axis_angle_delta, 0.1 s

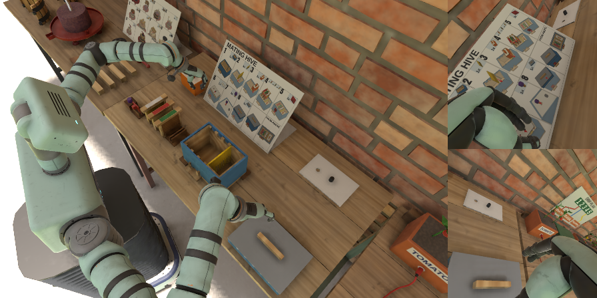R 476 -335 257, 0 0 -100, 92 -38 0, 81, tips 13 -10 103, 18 89 104, 3 90 105. L 581 279 171, 0 -1 -100, -95 30 0, 18, tips 12 -24 104, 18 -54 105, 3 -55 106. Base. Camera 277 -548 1071, 24 47 -85, 89 -46 0

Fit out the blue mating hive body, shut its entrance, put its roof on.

right position: 0.0 0.0 0.0
left position: 1.0 4.8 -0.2; rotation: 0.04 -0.02 1.00 8.8; gripper: 1.8; thumb: 0.0 0.0 0.0; index: 0.0 0.0 0.0
